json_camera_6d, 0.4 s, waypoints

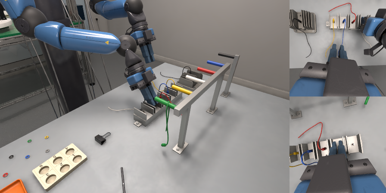R 30 21 623, 43 89 17, -66 43 -62, 8. L 22 -162 727, 30 93 21, -78 37 -51, 12. Base. Camera 424, -1 -83 -56
{"right": {"position": [0.030, 0.021, 0.623], "rotation": [0.622, -0.153, -0.768, -0.657, 0.433, -0.618], "gripper": 0.008}, "left": {"position": [0.022, -0.162, 0.727], "rotation": [0.554, 0.005, -0.833, -0.776, 0.366, -0.514], "gripper": 0.012}, "base": [0.000, 0.000, 0.000]}

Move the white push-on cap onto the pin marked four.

{"right": {"position": [0.030, 0.019, 0.623], "rotation": [0.623, -0.162, -0.765, -0.651, 0.435, -0.622], "gripper": 0.000}, "left": {"position": [0.023, -0.161, 0.727], "rotation": [0.554, 0.006, -0.832, -0.776, 0.366, -0.514], "gripper": 0.011}, "base": [0.000, 0.000, 0.000]}
